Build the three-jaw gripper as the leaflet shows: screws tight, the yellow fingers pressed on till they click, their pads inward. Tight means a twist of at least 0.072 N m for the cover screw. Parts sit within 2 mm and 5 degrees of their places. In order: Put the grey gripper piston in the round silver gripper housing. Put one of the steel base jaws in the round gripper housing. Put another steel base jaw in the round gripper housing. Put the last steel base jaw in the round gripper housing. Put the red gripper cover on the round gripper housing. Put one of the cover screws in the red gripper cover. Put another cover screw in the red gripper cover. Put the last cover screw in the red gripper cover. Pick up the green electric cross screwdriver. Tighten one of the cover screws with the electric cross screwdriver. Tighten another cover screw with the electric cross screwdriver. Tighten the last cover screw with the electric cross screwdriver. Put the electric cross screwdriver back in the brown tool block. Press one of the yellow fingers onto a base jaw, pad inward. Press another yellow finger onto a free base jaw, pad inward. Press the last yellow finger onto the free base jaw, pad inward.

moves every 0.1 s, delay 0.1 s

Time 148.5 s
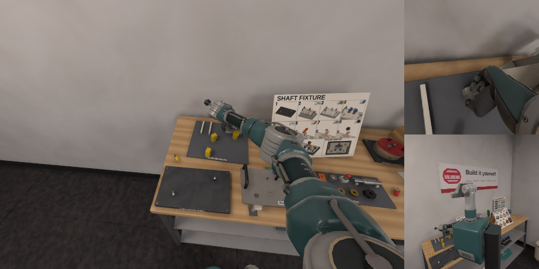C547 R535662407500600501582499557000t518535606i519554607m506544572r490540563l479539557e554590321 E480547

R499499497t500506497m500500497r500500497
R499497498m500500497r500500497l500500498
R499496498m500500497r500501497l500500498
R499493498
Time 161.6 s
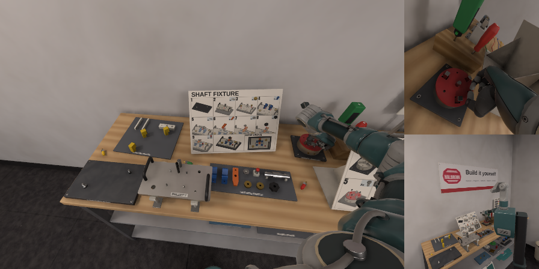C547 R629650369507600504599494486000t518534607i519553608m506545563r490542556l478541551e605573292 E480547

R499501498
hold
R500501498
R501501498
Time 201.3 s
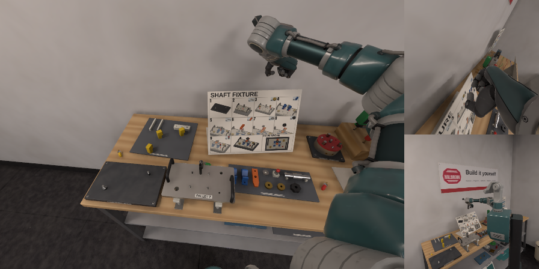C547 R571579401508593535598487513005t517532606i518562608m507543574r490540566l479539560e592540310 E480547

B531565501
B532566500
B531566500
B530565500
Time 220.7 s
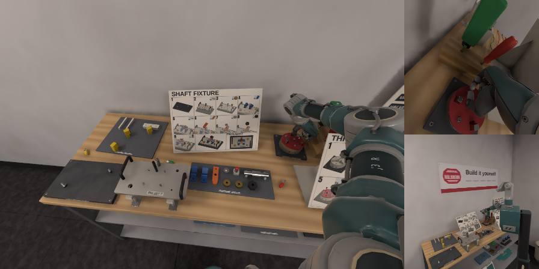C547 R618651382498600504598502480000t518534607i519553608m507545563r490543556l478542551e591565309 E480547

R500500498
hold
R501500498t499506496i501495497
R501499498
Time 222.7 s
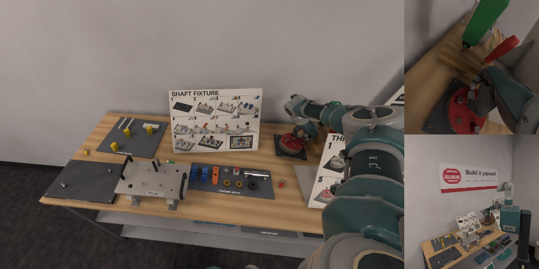C547 R619652382499600504598502480000t517535606i519554608m507545566r490541559l479541553e591565310 E480547

R499500498
R499500498
R499500498
hold
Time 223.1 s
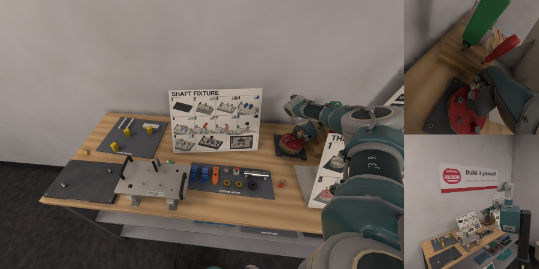C547 R619653382499600504598502480000t517535606i519554608m507545566r490541559l479541553e590565310 E480547

hold
hold
R499499498t500501499i500498499
Rt500500499i500499500
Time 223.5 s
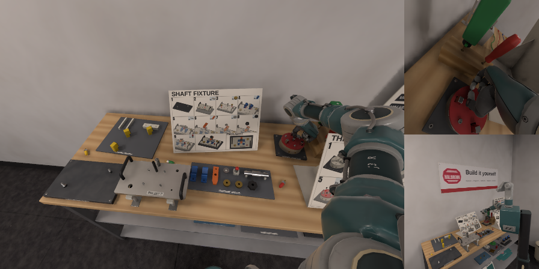C547 R619653382499600504598502480000t517535606i519554608m507545566r490541559l479541553e590565310 E480547

Rt500499500i500501500
Rt500498500i500502500
Rt500497501i500503500
Rt500496500i499507500m500499503r500500502l500500502
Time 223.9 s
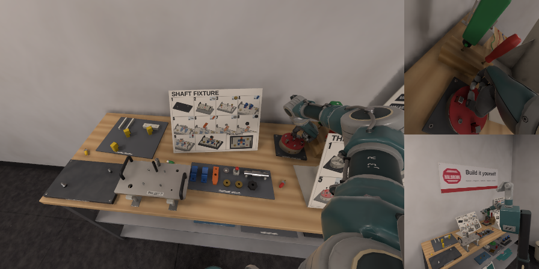C547 R619653382498600504598502480001t517534606i519555608m507545566r490541559l479541553e590565310 E480547

Rt501499500m500499505l500498503
Rm499500506l501498503
R499495498m499500505r500500502l501498503
R499489498m500500504l500500502
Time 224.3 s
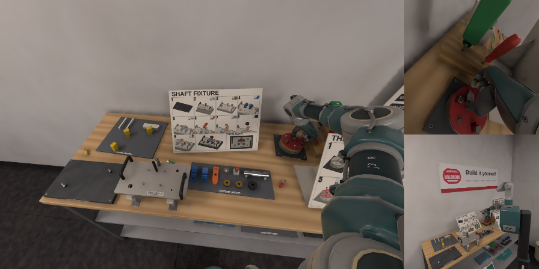C547 R619653382499600504598502480006t518532606i518562608m506544571r490541561l479539556e590565310 E480547

R499482498m500500502r500500502l500500502
R499477498m500500501r500500502
R499476498l500500502
R500478498r500500502
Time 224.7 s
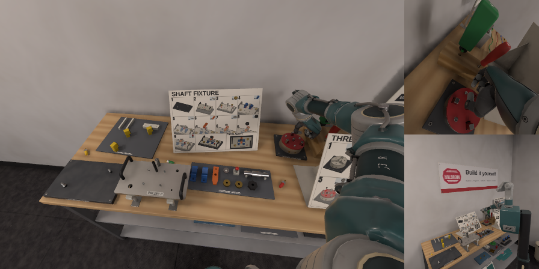C547 R619645382499600504598502480006t518532606i518562608m506544574r490541563l479539558e593562308 E480547

R499484498
Rr500499501
Rr500499501
hold
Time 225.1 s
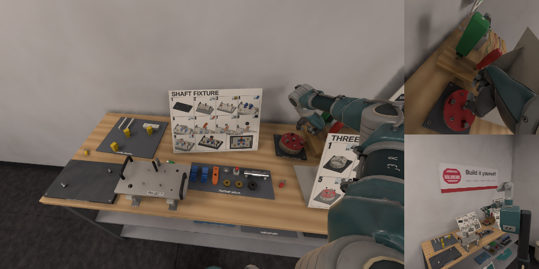C547 R619640382499600504598502480006t518532606i518562608m506544574r490541565l478539560e595560307 E480547

hold
R496491498500497500500
R492483498500493500500
R489475498500489500500
R488471498500486500500
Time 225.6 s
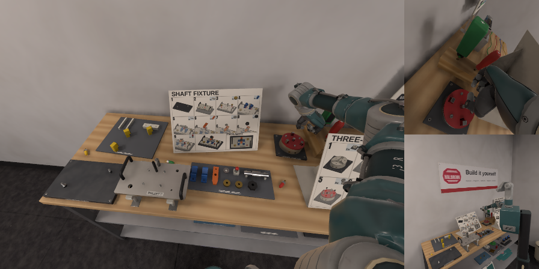C547 R617637382498600504599502484006t518532606i518562608m506544574r490540566l478539560e596558305 E480547

R485463499500483500500
R482458500500480500500
R482457499500477499500
R485460499501476498500
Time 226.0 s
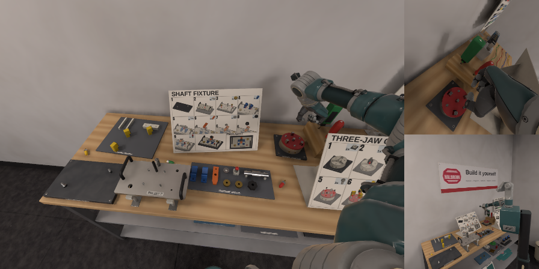C547 R611622383498600503600502509006t518532606i518562608m506544574r490540566l478539560e603554298 E480547

R489467499502476496500
R493473500503477495500
R495476499503477495500
R495476499503476495500
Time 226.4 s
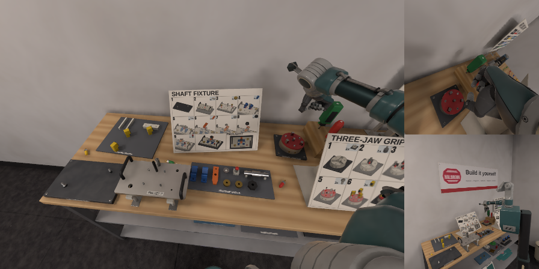C547 R607608383502600505591496542006t518532606i518562608m506544574r490540566l478539560e609554289 E480547

R495476499503476495500
R495476499503477495500
R496477499504477495500
R496477499504477495500
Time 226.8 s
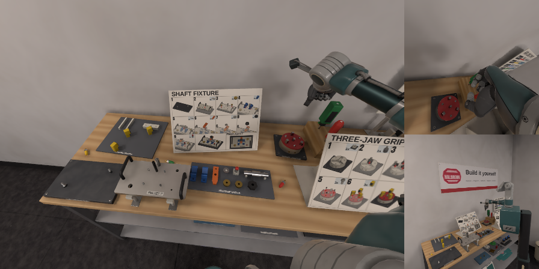C547 R605597384507599511567487573006t518532606i518562608m506544574r490540566l478539560e614556279 E480547

R497478499503478495500
R497481499502480496500
R497484499502484497500
R497488499502489497500
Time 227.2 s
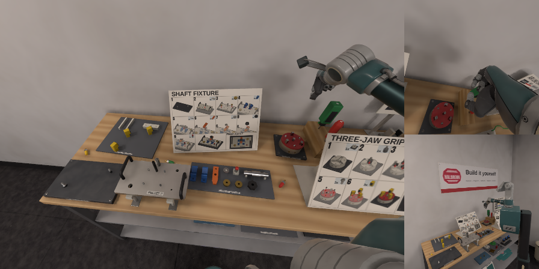C547 R604589384509598517543481588006t518532606i518562608m506544574r490540566l478539560e616557275 E480547

R498493499502494498500
hold
R499499498
hold
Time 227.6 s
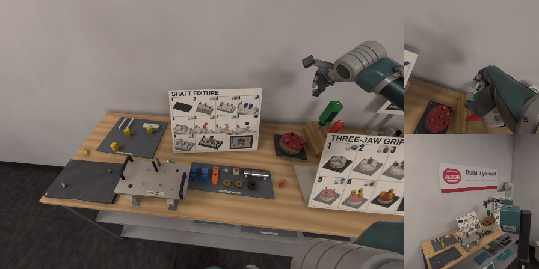C547 R604586385510598520533478592006t518532606i518562608m506544574r490540566l478539560e616557273 E480547

hold
Rt500497505i499504506m500500505
Rt500486514i498518515m499505523
Rt500471518i500532517m498528544
Rt499462512i505535510m498552545
Rt500472505m499550528
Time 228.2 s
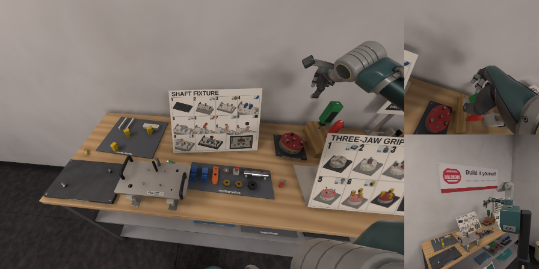C547 R604586384510598520533478592044t518513622i517587625m504556608r490540566l478539560e616557273 E480547

Rt498484499i506512498m502538508
Rt498493499i503505499m502519501
Rm502510500
hold
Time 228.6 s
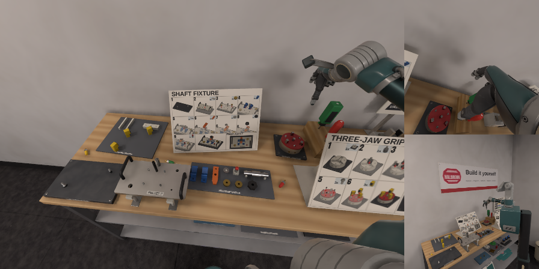C547 R604586384510598520533478592096t516489623i524605624m506604626r490540566l478539560e616557273 E480547

B499499500
B497493498
B493485496
B489475493
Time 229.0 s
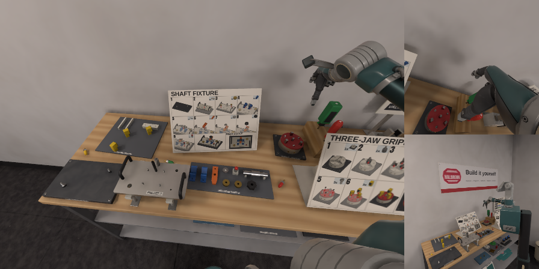C547 R604586384510597520533478592096t515488623i524606624m506606626r490540566l478539560e617557273 E480547

B486468491
B484463489
B483460489
B482460489
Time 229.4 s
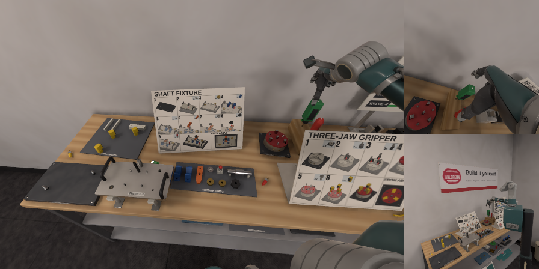C547 R604587384510598520533478592096t515488623i524606624m506606626r490540566l478539560e614557273 E480547

B483463490
B485468491
R497498498 B489474493
B492482495
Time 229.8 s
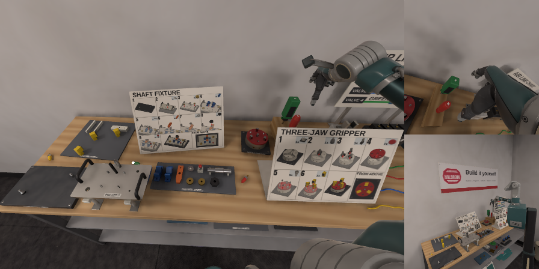C547 R603586384510598520533478592096t515488623i524606624m506606626r490540566l478539560e615557273 E480547

B496491497
hold
hold
hold
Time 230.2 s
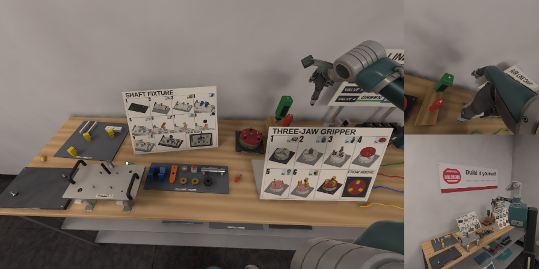C547 R603586384510597520533478592096t515488623i524606624m506606626r490540566l478539560e616557273 E480547

hold
hold
hold
hold
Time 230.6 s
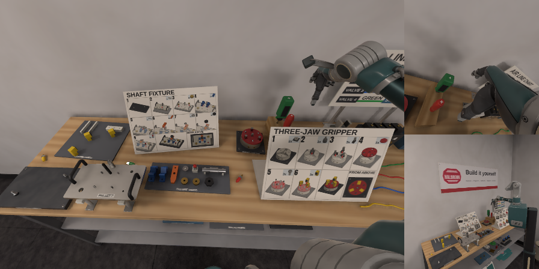C547 R604586384510598520533478592096t515488623i524606624m506606626r490540566l478539560e616557273 E480547

hold
R498503503499498500500t500505501i500499500m500499500
R497507509497496501500t500511501i500494501m500493500
R496511514496494501500t500516501i500489501m500488500
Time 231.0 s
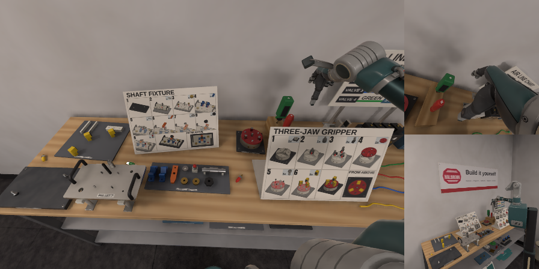C547 R603588387509598518531480593096t515493624i524603625m506605626r490540566l478539560e616557275 E480547

R494513518496492501500t500514501i500486501m500489500
R493517523494490502500t500511500i500488500m500489500
R492519526493489502500i500490500m500489500
R492520527493489502500t500505500i500501500m500498500
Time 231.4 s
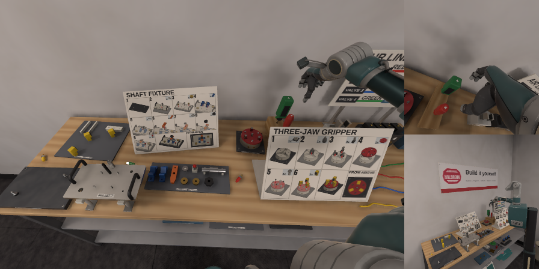C547 R601594395504599511520488597068t515507625i524589626m506592626r490540566l478539560e613555282 E480547

R492518525494490502500t500510500i500498500m500497500r500500498l500501498
R494515520496492502500t499500500i500498500m500497500r500500501l501500500
R495511514497493501500t500501500i500498500m500497500r499500500
R496507509497495501500t500495500r500500501
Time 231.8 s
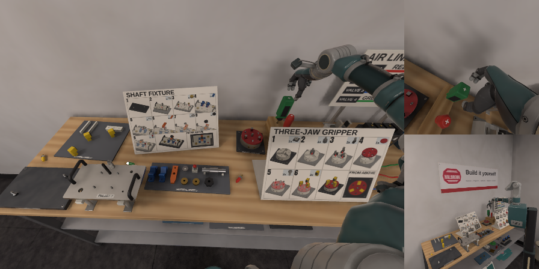C547 R599602404501600503507497600058t515513625i524586626m506586626r490540565l479539559e605553294 E480547

R496505506498497501500i500499500m500499500
R498503503t500498500
hold
hold
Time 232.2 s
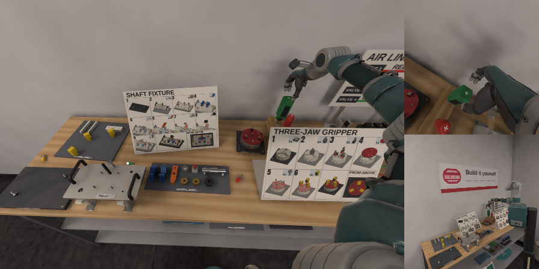C547 R598605407500600500502500600061t515509625i524585626m506585626r490540566l479539560e601553300 E480547

hold
hold
R499505498
R499512498
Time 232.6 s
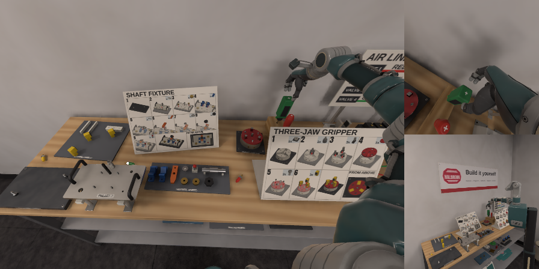C547 R598605407500600500503500600060t515509625i524585626m506585626r490540566l479539560e601553300 E480547

R499518498
R499520498
R499519498
R499516498e497503505
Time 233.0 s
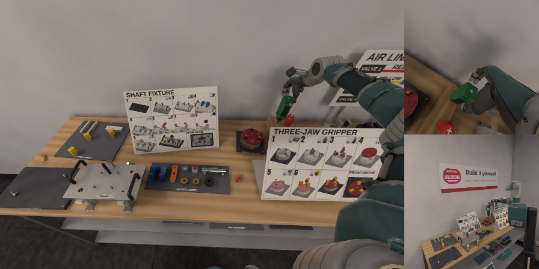C547 R598613407499600500503500600060t515509625i524585626m506585626r490540566l479539560e601555300 E480547

R499512498e497502504
R499509498e498502504
R499507497
R499504498
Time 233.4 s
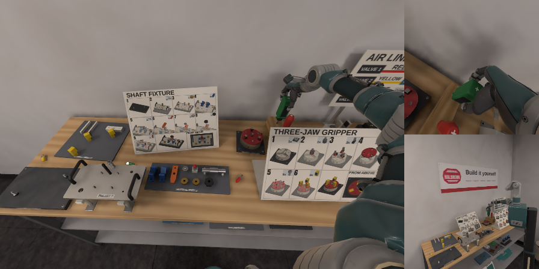C547 R598618407500600500503500600060t515509625i524585626m506585626r490540566l479539560e600556301 E480547

hold
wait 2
Rt500504500i500496500m500495500
hold
Rt500504500i500496500m500495500
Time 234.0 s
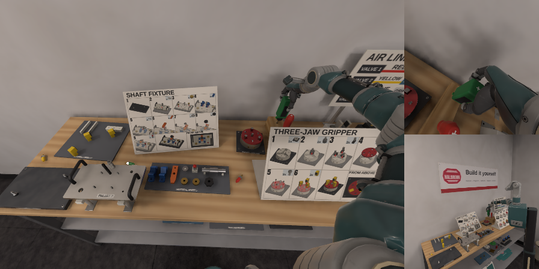C547 R598619407500600500503500600059t515510625i524584626m506584626r490540566l479539560e600556301 E480547

Rt500504500i500496500m500495500
Rt500504500i500495500m500494500
Rt500504500i500495500m500494500
Rt500504500i500494500m500494500
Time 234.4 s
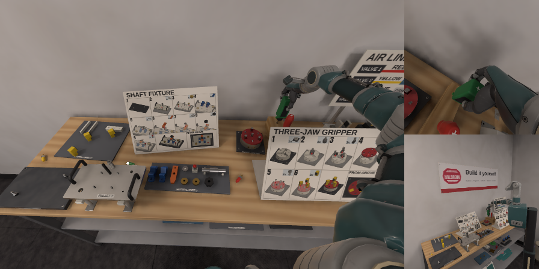C547 R598619407499600500503500600048t515515625i523579626m506577626r490540566l479539560e600556301 E480547

Rt500504500i500494500m500494500
Rt500504500i500494500m500494500
Rt500499500i500494500m500499500
R499498497t500509498i500496499m500496498
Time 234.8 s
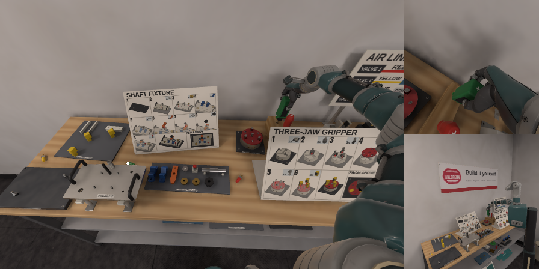C547 R598619407499600500503500600039t515518625i524572626m506572626r490540566l479539560e600556301 E480547

R499496497t502525494i499490497m500489496r500500498l500500498
R499493498t504539487i498484495m499483493r500500497l500500497
R498488498t504540486i498481494m499481492l501500497
R498483498t504540486i498479494m499479492r500500497l501500497
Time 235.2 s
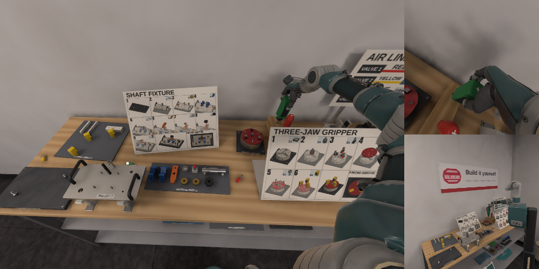C547 R598619407500600500503500600036t515520624i524571625m506571625r490540564l479539558e600556300 E480547

R499479498r500500497
R499475497l500500497
R499473497t504540485i497480494r500500497
R499472498
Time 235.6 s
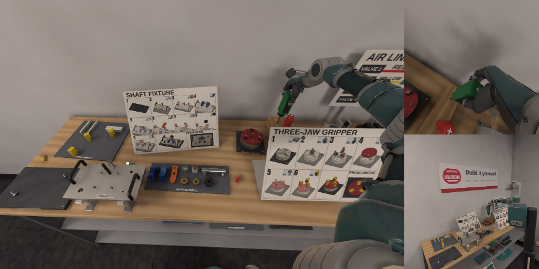C547 R598611407500600500503500600036t515519624i524570625m506570625r491540561l479539555e601554300 E480547

R498474498500499500500m500481492r499501497l500501498
R498479498
R498483498
R499488498
